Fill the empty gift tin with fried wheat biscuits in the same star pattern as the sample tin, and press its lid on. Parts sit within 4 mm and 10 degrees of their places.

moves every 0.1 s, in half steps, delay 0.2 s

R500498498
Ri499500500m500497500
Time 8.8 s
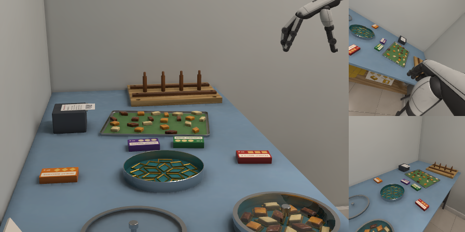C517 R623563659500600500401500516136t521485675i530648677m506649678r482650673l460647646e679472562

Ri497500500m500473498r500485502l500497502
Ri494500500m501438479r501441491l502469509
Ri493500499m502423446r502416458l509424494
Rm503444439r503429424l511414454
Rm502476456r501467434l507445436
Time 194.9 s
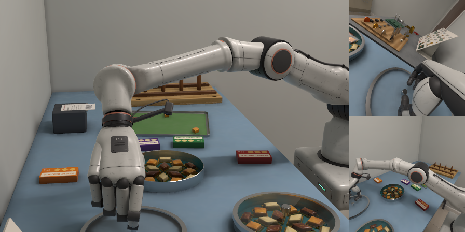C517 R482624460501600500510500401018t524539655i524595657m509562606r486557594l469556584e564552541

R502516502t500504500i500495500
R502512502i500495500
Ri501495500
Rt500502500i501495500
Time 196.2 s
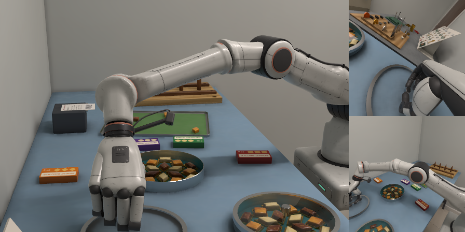C517 R482626460500600500510500400005t525546654i526582656m509562602r486557591l470556582e564551541

R511444553i502489495m500500496r500500496
R515450579m500500496r500501496l501501497
R519466596500500500500m500500496r500501496l500501497
R521480606
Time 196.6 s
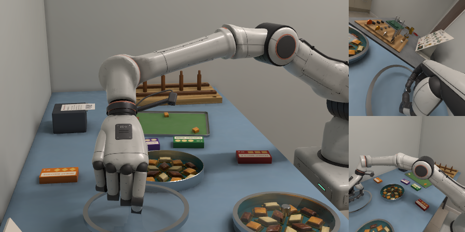C517 R484616470500600500510500400004t524547654i526582657m509562597r486557586l470557578e569540547

R522492610m500500496r500501496l500501497
R519498608
R519500608m500501497r499501497l500501497
R522498610
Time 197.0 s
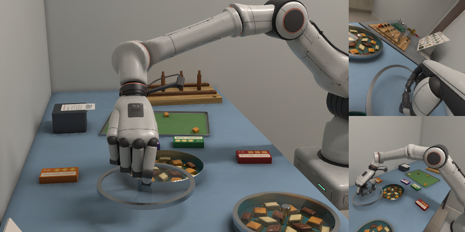C517 R487613490499600499510499400004t524547654i526582657m509562592r486558582l470558575e574530556

R522498610m500502498r499502498
R521500608
R521504606
R517506599
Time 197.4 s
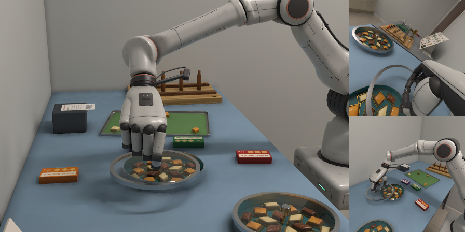C517 R492614516499600499510499400005t524547654i526582657m509564589r485560580l469559572e582520568

R515510581
R512516563
R508518539
R504516520
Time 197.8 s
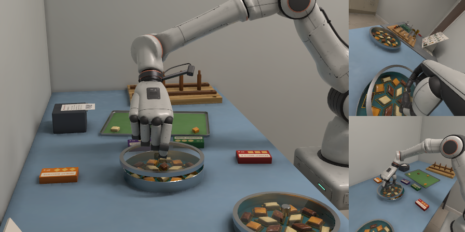C517 R495616532499600499510499400005t524546654i526582657m509564589r485560580l469559572e584518573

hold
R502502502
hold
hold
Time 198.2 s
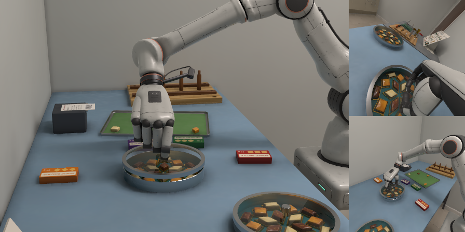C517 R495619536500600500510500400005t524547654i526582657m509564589r485560580l469559572e584518575

R500500500
R500504500498498498500t501509496i501491496r500501499
R502508502t501508497i501492497
R502508502t501507497i501493497
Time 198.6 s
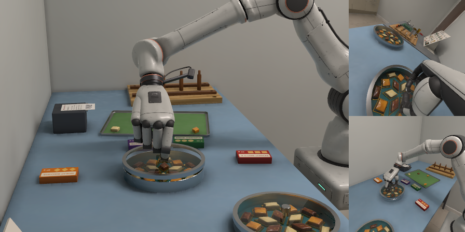C517 R495619536500600500510500401005t524546654i526582657m509564589r485560580l469559572e583518574

R502510502
R502512500
R502514502t501506497
R502516502i501493497
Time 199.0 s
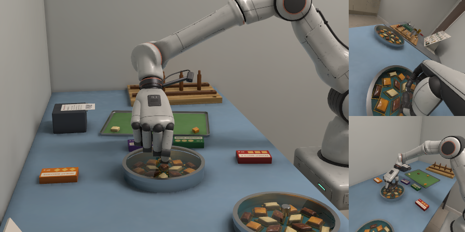C517 R496622536501600499511499401006t524546654i525582657m509564589r486561579l469559572e582520575

R502518502t501506498
R502524502
R502528502i501494498
R503532503
